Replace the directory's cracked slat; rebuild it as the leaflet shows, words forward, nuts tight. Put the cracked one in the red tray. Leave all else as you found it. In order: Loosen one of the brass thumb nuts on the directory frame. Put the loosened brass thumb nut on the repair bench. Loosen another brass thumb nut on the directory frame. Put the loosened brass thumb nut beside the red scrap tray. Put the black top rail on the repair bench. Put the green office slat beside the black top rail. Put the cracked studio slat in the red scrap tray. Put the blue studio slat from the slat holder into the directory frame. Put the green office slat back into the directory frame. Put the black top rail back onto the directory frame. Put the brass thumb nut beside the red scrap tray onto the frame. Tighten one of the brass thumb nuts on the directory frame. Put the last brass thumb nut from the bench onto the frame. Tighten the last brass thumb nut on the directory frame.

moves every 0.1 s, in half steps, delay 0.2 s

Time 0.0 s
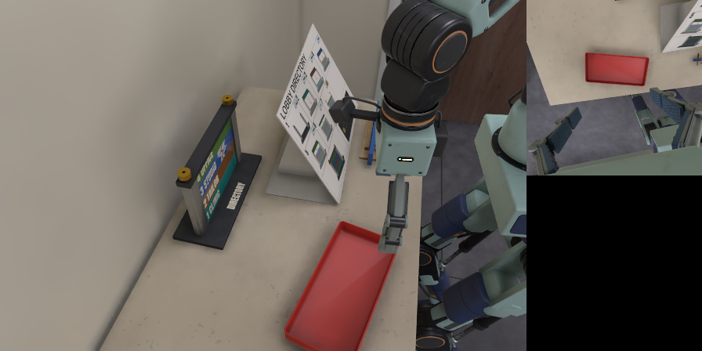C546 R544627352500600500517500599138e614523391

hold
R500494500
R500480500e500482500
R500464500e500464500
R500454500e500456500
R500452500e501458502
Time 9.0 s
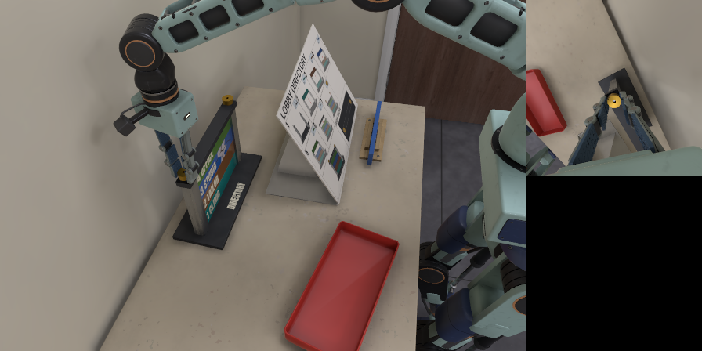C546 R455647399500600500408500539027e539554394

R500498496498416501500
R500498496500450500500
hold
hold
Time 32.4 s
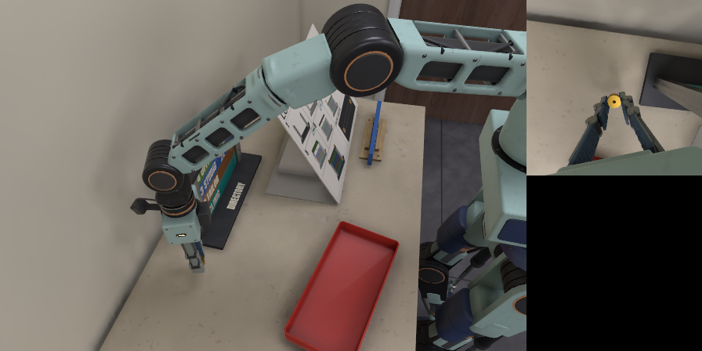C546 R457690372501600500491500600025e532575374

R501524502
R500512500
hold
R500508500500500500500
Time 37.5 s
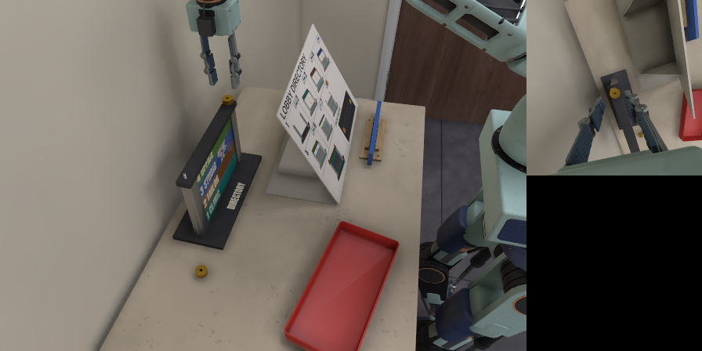C546 R474634461500600500594500466045e543552409

R502538499
R501536502
R500528500
R500524500
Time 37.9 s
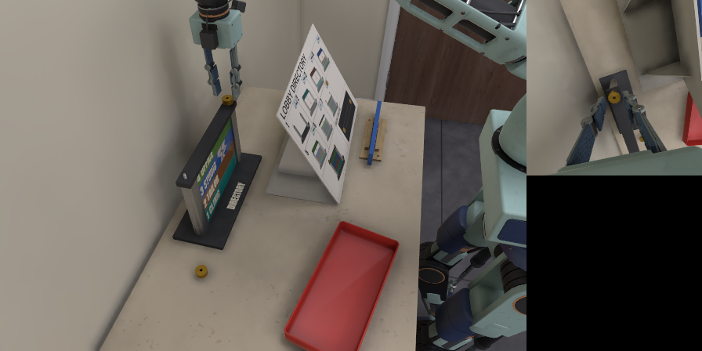C546 R474642461500600500594500466038e542555408

R500518500
R500510500
R500504500
hold
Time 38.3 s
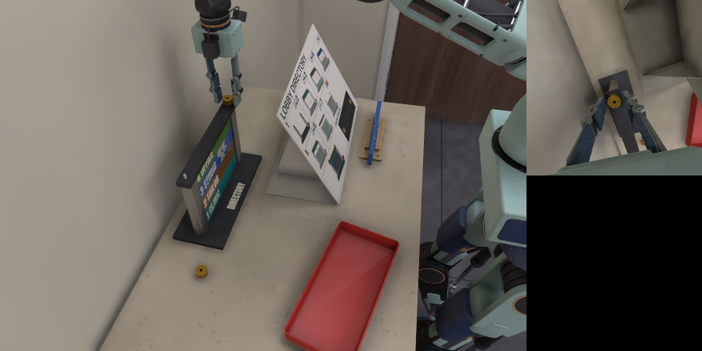C546 R474647461500600500594500466038e541557408

hold
R500498500500500500478
hold
R500500500
hold
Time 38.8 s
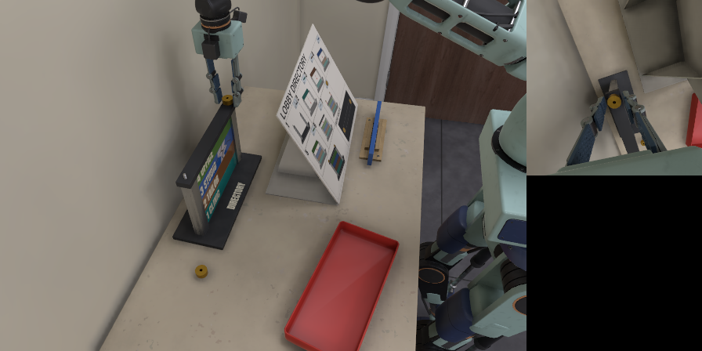C546 R474647461500600500594500466036e541557408

hold
hold
R500500500500494500500
R500500500500466500500
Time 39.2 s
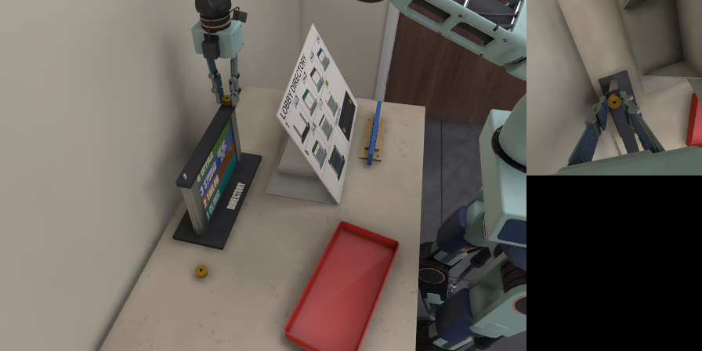C546 R474647461500600500594500466027e541557408

R500500500500432500500
R500500500499404498500
R500500500499388498500
R500500500500384500500
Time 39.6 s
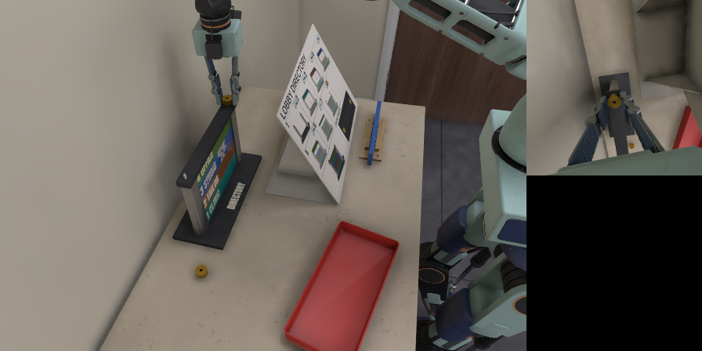C546 R474647461500600500600500491027e542556409

R500500500500382500500
R500500500500382500500
R501500502500380500500
R501500502500384500500
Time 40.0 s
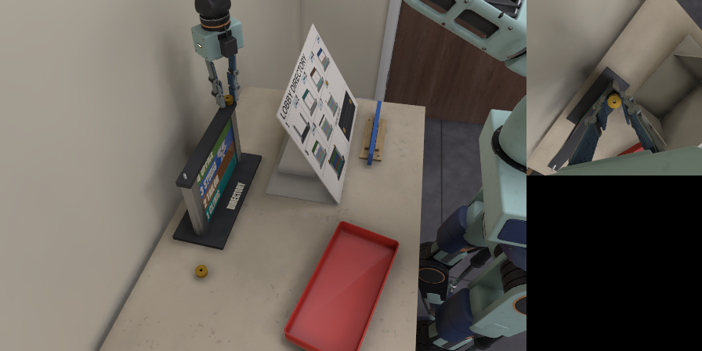C546 R474647461500600500571500570027e544554413

R501500502502382499500
R501500502500382500500
R501500502500382500500e508498514
R501500502500384500500
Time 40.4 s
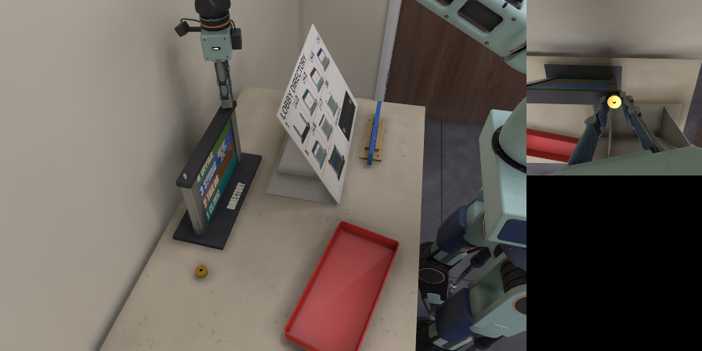C546 R474647461500600500489500599027e546553418

R501500502500382500500
R501500502500382500500
R499500503500384500500
R500500504500396500500
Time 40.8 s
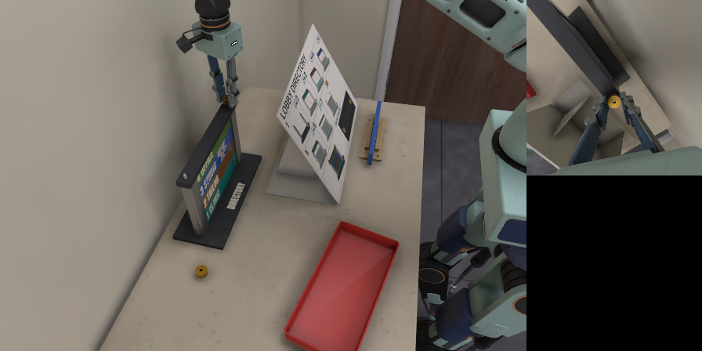C546 R474647461500600500415500553027e548553422

R500500504500418500500
R499500503500452500500
hold
hold
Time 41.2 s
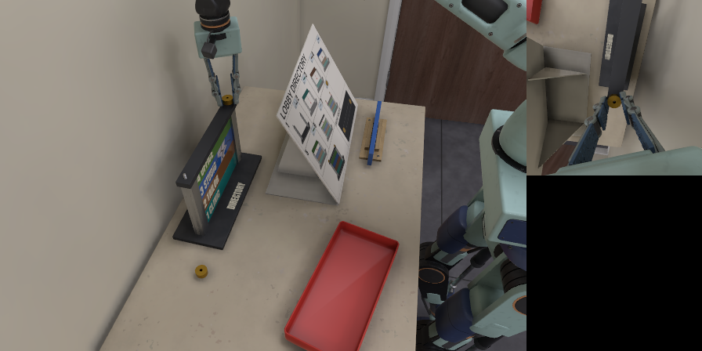C546 R474647461500600500402500479027e550553426

hold
R499500503501502502510
hold
R500500500500500500500
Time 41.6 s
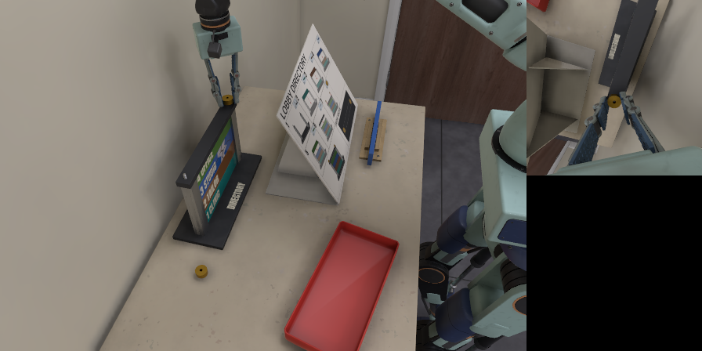C546 R474647461500600500404500472027e550553426

hold
R499500498500514500500
R500500500500536500500
R500500500500564500500
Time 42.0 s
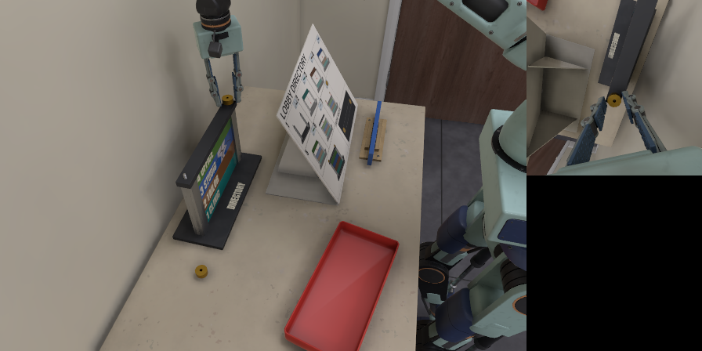C546 R474647461500600500404500472037e551553426

R499500498500592500500
R500500500500608500500
R500500500500614500500
R500500500500614500500
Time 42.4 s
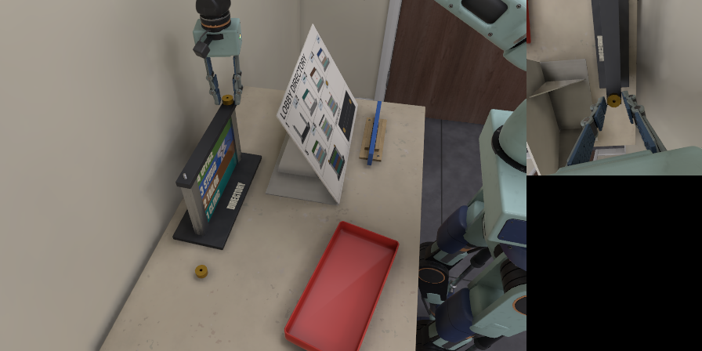C546 R474647461500600500402500518037e550553424

R500500500500614500500
R500500500500614500500
R500500500499612498500
R500500500500612500500
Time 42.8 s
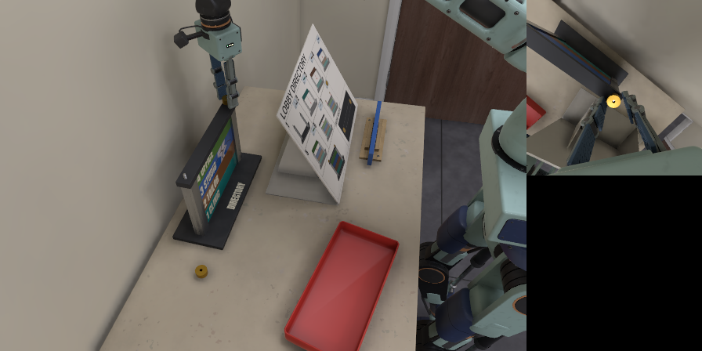C546 R474647461500600500450500587037e548553420

R500502500500614500500
R502500499500614500500
R500500500500612500500e486508476
R500500500500612500500
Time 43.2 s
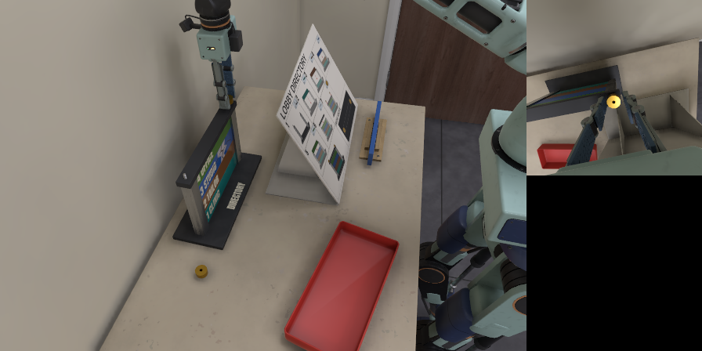C546 R474647461500600500534500594037e545554416

R499500498500612500500
R500500500500612500500
R500500500500612500500
R500500500500614500500
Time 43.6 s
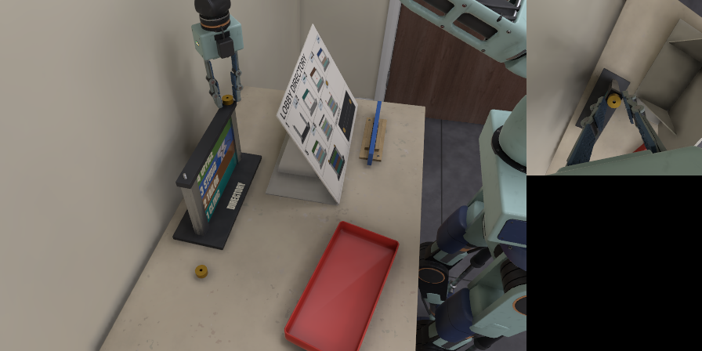C546 R474647461500600500594500535037e543555411

R500500500502614499500
R500502500502600499500
R500500500501576502500
R500500500501550502479
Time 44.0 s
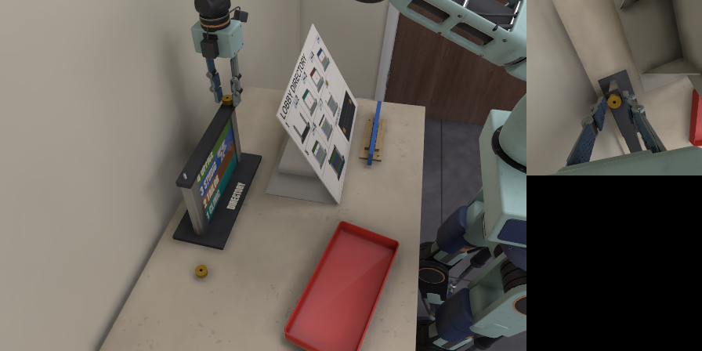C546 R474647461500600500588500452037e540557408

R500500500500520500500
hold
R500500500500500500500
hold
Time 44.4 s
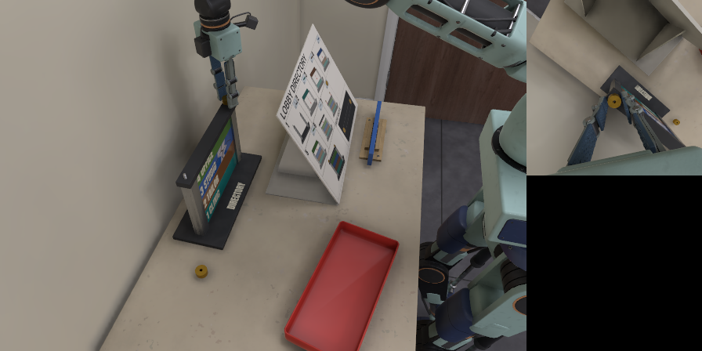C546 R474647461500600500562500422027e540558406

hold
R501500502500486500500
R501500502500464500500
R500500500500436500500
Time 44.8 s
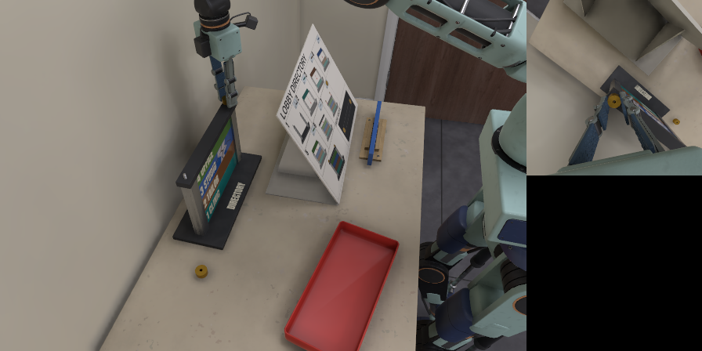C546 R474647461500600500562500422025e540558406

R500500500500406500500
R500500500500390500500e507492512
R500500500500388500500
R500500500499386498500
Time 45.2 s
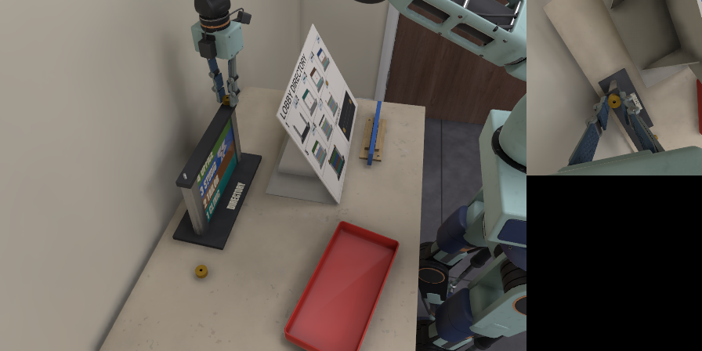C546 R474647461500600500591500459025e541556408

R500500500499386498500
R500500500499386498500
R500500500499386498500
R500500500499384498500
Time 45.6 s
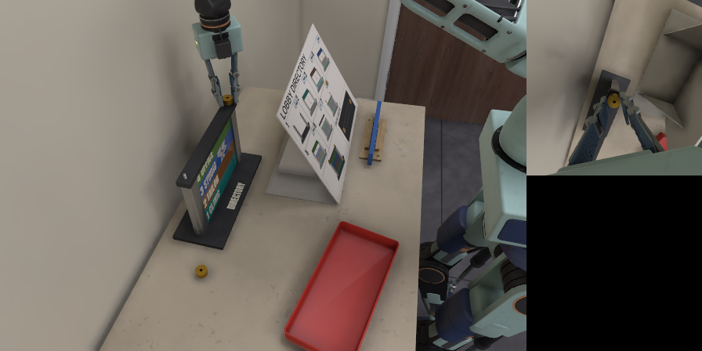C546 R474647461500600500590500543025e543555411

R500500500500384500500
R500500500500386500500
R500500500500388500500e507498512
R500500500500384500500
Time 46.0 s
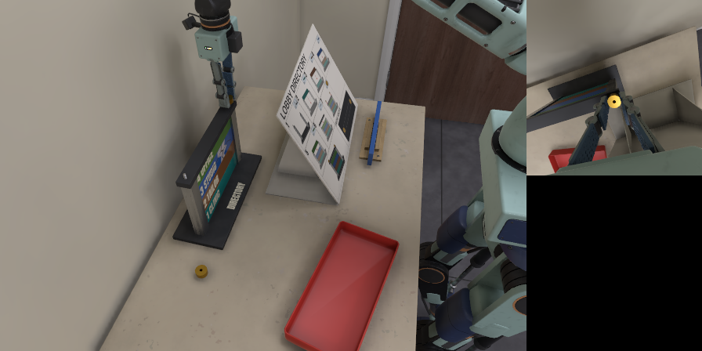C546 R474647461500600500525500597025e546553416

R500500500500386500500
R500500500500386500500
R500500500500386500500
R500500500500396500500
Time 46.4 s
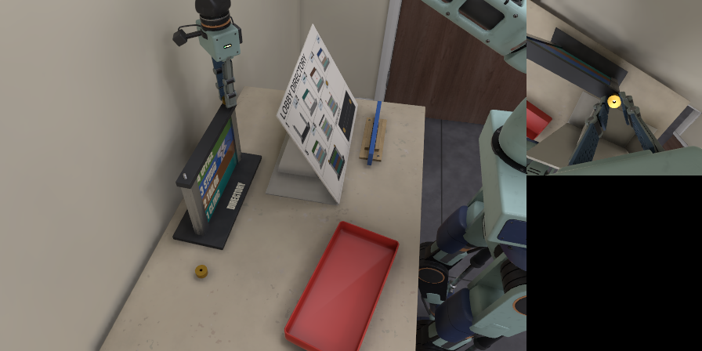C546 R474647461500600500442500581025e547553420

R500500500500422500500
R500500500500452500512
R500500500500480500500
hold
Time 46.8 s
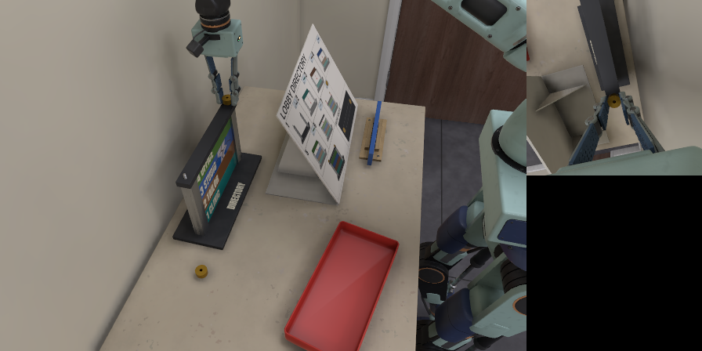C546 R474647461500600500402500520025e549553424

hold
R500500500500514500500
R500500500500536500500
R499500498500566500500
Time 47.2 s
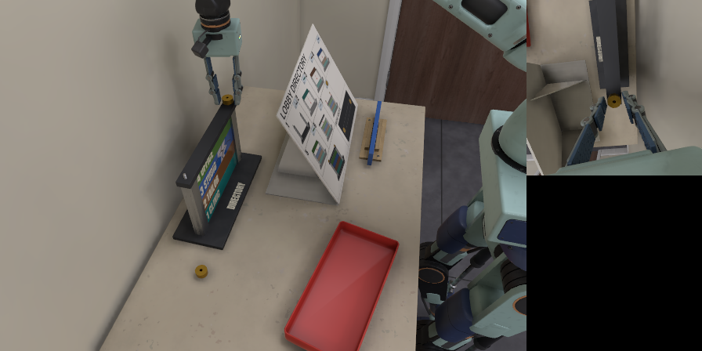C546 R474647461500600500401500511037e550553424

R499500498500594500500
R500500500500608500500
R500500500500612500500
R500500500500614500500
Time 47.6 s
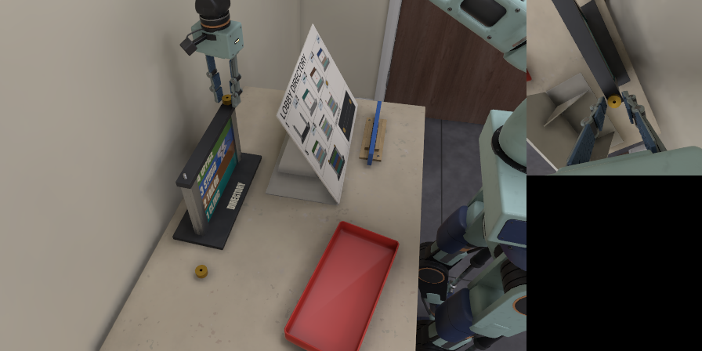C546 R474647461500600500417500556037e549553422

R500500500500616500500
R500500500500614500500
R501500502500612500500
R500500500500614500500
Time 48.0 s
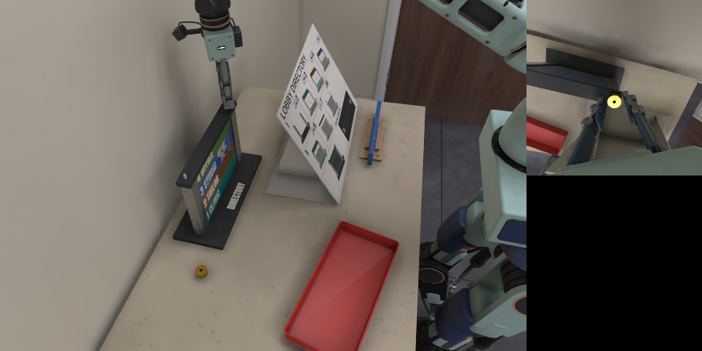C546 R474647461500600500489500599037e546553418

R500500500500614500500
R500500500500614500500e486508476
R500500500500614500500
R500500500500614500500
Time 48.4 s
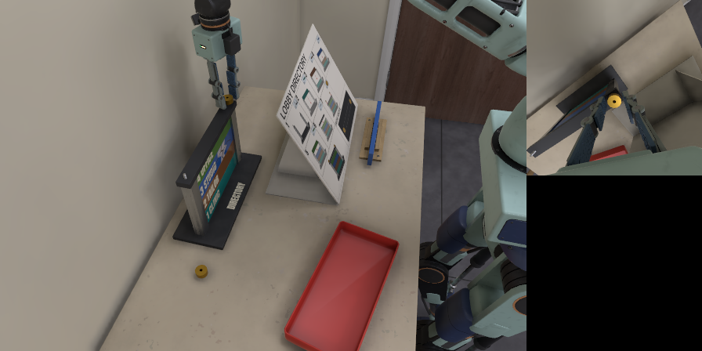C546 R474647461500600500569500573037e544554414

R501500502500616500500
R500500500500614500500
R500500500502614499500
R500502500502602499500
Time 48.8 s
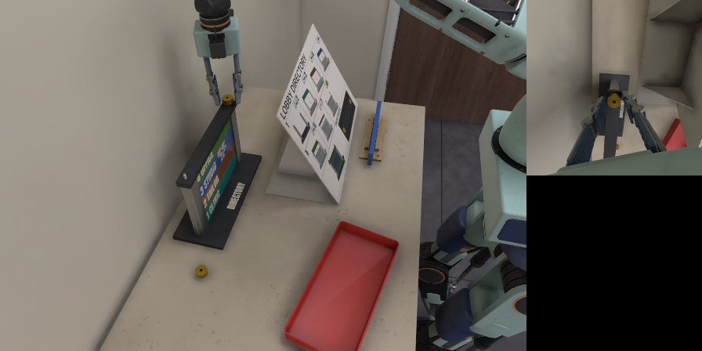C546 R474647461500600500600500494037e542556409

R500500500501578502500
R500500500501550502479
R500500500500522500500
hold
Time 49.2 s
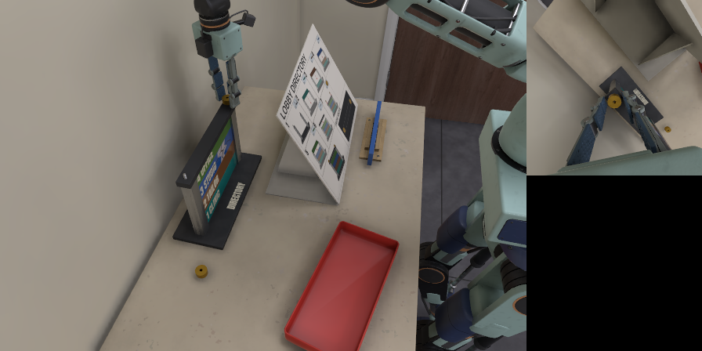C546 R474647461500600500569500428037e540558406

hold
hold
hold
hold
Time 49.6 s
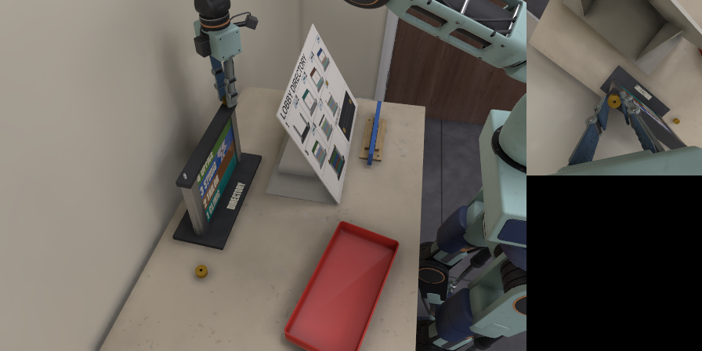C546 R474647461500600500562500421025e540558406

hold
R500500500500474500500
R500500500500446500500
R500500500500420500500
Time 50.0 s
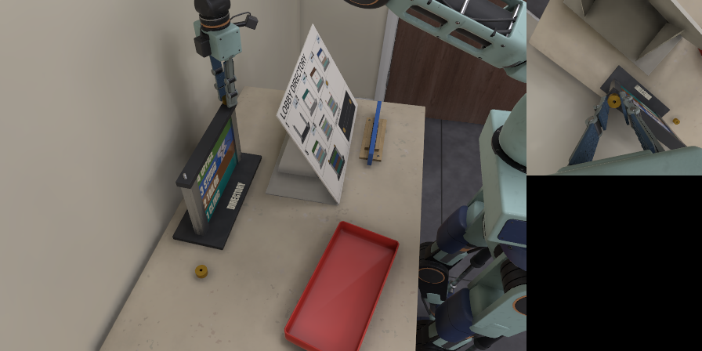C546 R474647461500600500562500421025e540558406

R500500500500398500500
R500500500500388500500
R500500500499386498500e507496512
R500500500499384498500
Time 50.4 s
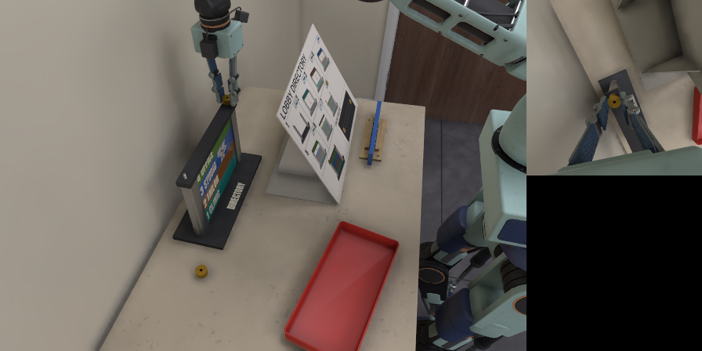C546 R474647461500600500595500468025e541556408

R500500500499384498500
R500500500499386498500
R500500500499386498500
R500500500500384500500
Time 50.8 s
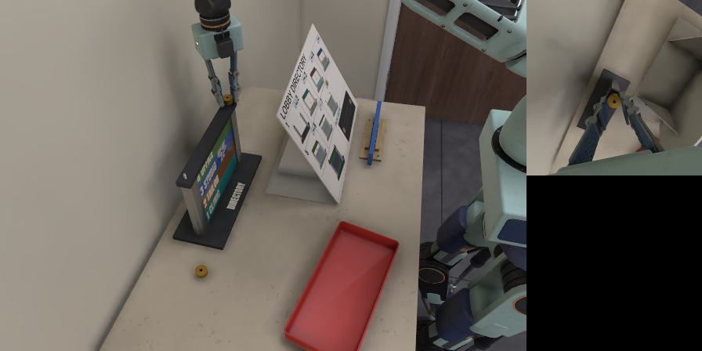C546 R474647461500600500585500553025e543554412

R500500500500384500500
R500500500500386500500
R500500500500388500500
R500500500500386500500
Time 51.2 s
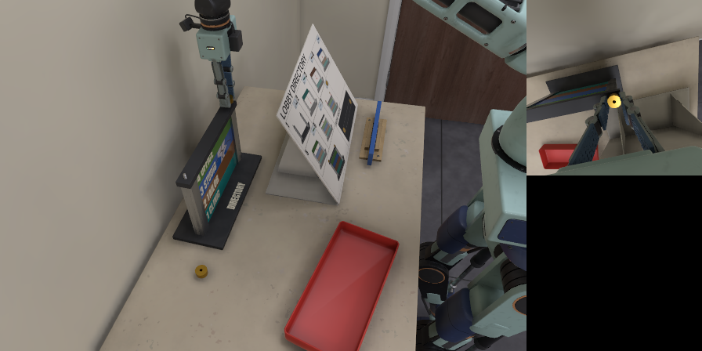C546 R474647461500600500514500599025e546553416

R500500500500384500500
R500500500500386500500
R500500500500392500500e507500512
R500500500500410500500
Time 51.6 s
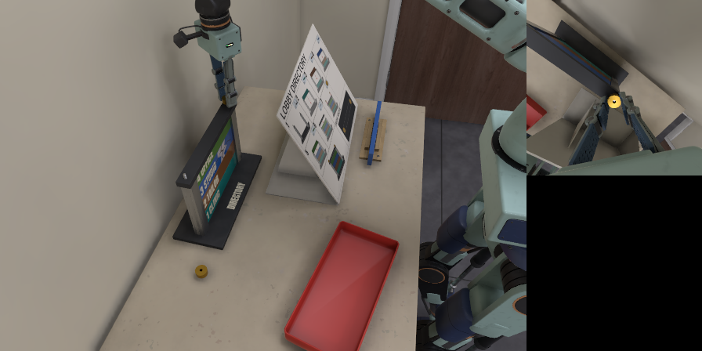C546 R474647461500600500433500574025e548553421

R500500500500434500512
R500500500500466500500
R500500500500490500500
hold
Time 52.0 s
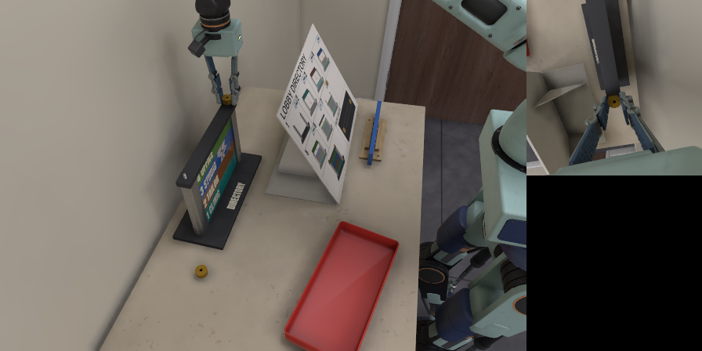C546 R474647461500600500401500516026e550553424

R499500498500504500500
R500500500500524500500
R500500500500550500500
R500500500500580500500
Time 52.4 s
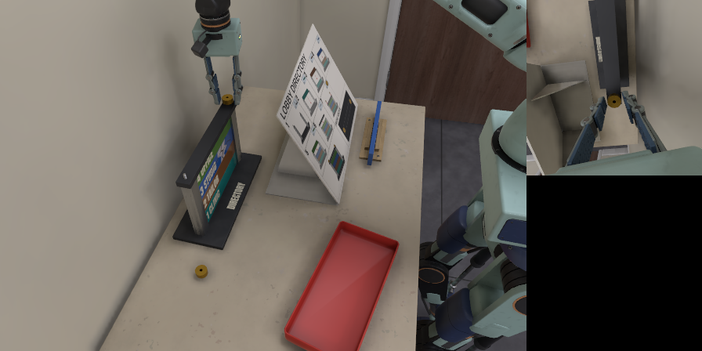C546 R474647461500600500401500512037e550553424

R500500500500604500500
R500500500500612500500
R500500500500614500500
R500500500500616500500
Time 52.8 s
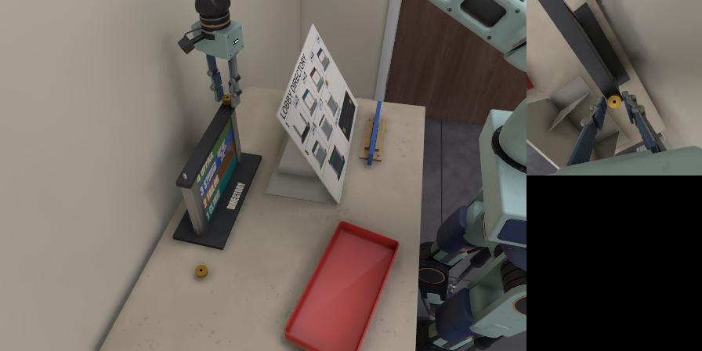C546 R474647461500600500423500564037e548553421

R500500500500614500500
R500500500500614500500
R500500500500614500500
R500500500500614500500
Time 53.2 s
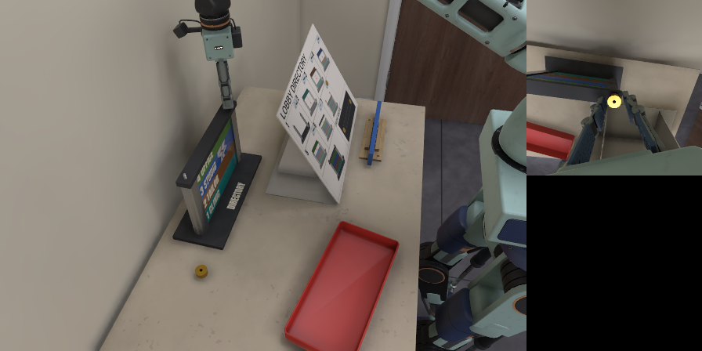C546 R474647461500600500499500600037e546553417

R500500500500612500500
R500500500500614500500
R501500502500614500500
R500500500500614500500e487510477
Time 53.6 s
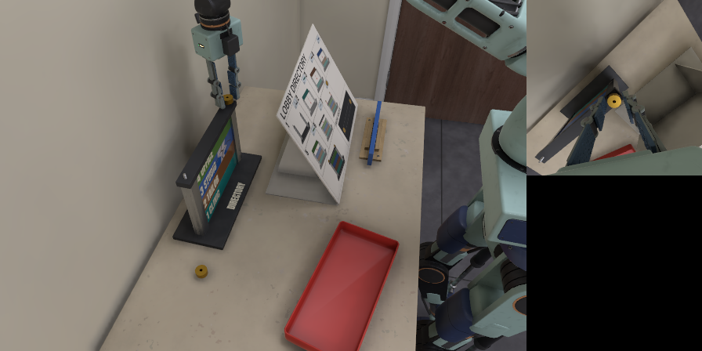C546 R474646461500600500576500565037e544554413

R500500500500614500500
R500500500500612500500
R501502502500610500500
R500500500502590499500
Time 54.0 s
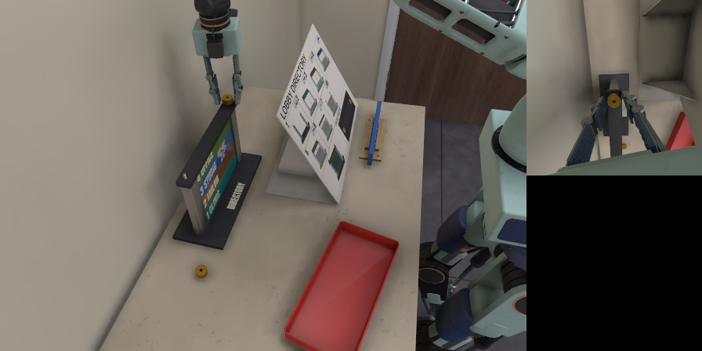C546 R474646461500600500599500483037e541556409

R499500498502564499479
R500500500501534502500
hold
hold
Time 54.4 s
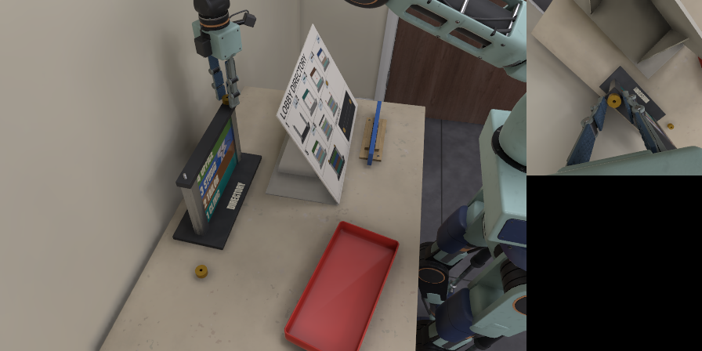C546 R474646461501600500566500425037e540558406

hold
hold
hold
hold
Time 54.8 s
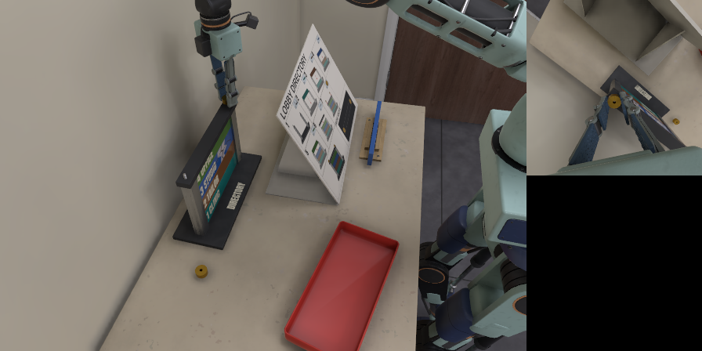C546 R474647461500600500562500422025e540558406

R500500500500476500500
R500500500500448500500
R499500498500420500500
R499500498499398498500
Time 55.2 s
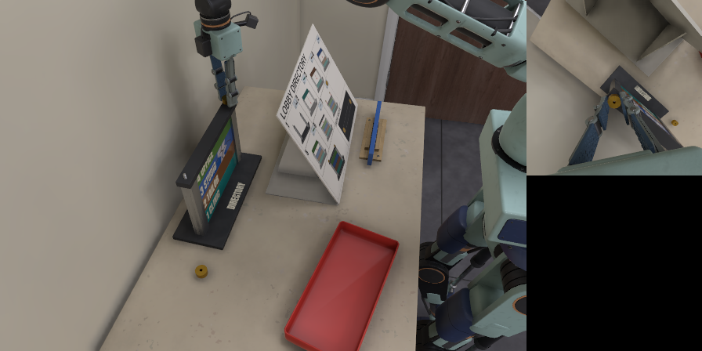C546 R474647461500600500568500427025e540557406

R499500498499388498500
R499500498499384498500
R501500497499386498500e507496512
R502500499499386498500
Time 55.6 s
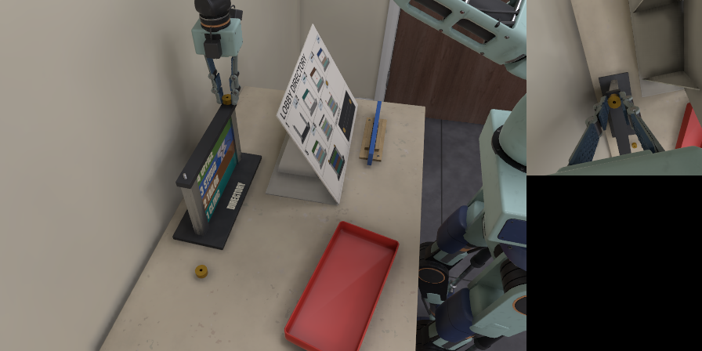C546 R474646461500600500599500490025e542556409

R502500499499386498500
R502500499499384498500
R502500499499386498500
R502500499499386498500
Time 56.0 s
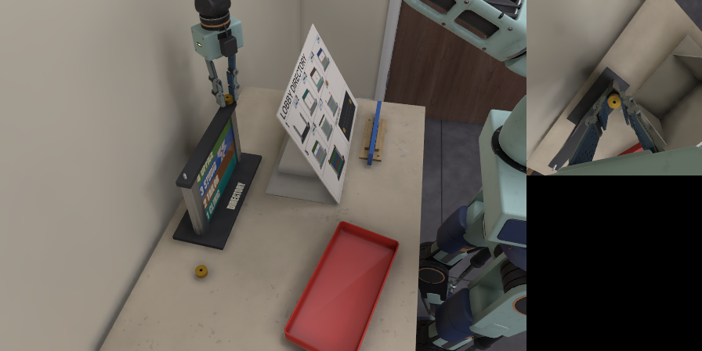C546 R474646461500600500572500570025e544554413

R502500499499384498500
R502498499499384498500
R502498499500388500500
R502498499500386500500
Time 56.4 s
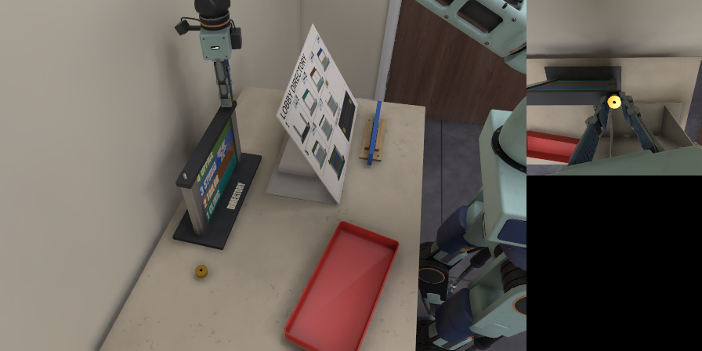C546 R474646461500600500492500600025e546553417

R503498501500384500500
R503498501500390500500e507498512
R501498502500412500500
R500498500500434500512
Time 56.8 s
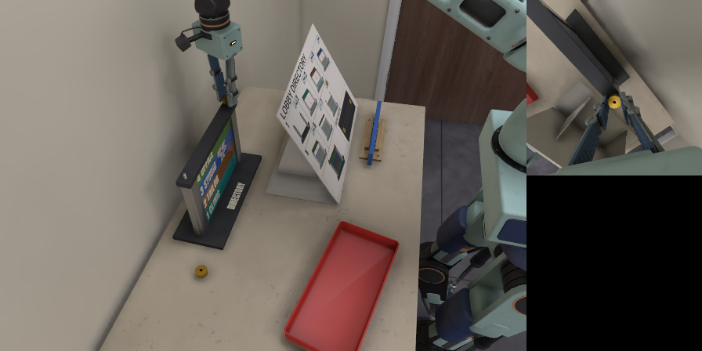C546 R474646461500600500419500558025e549552422

R500498500500464500500
hold
hold
R500500500500506500500
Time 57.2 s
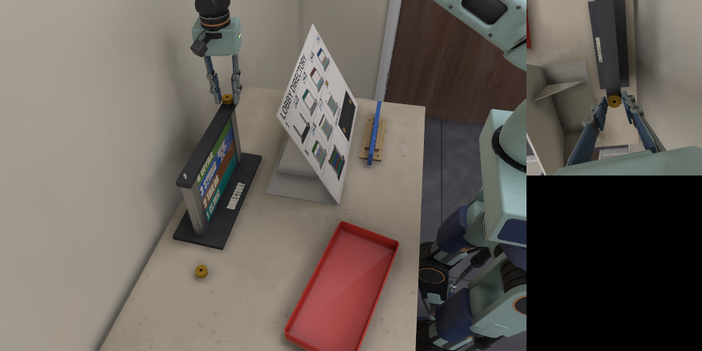C546 R474646461500600500401500511037e550553424

R500500500500526500500
R500502500500550500500
R500502500500578500500
R500500500500602500500
